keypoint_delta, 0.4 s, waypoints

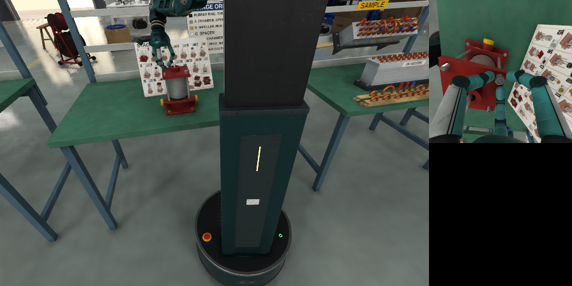R -262 338 1076, 0 100 4, 4 -4 100, 27, tips 0 -22 152, 19 11 152, -19 11 153. Base. Camera 1328, -2 62 79, 100 3 0

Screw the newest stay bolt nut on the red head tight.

R500500500501500503499500495t500503500i498499500m503498500 B500500500
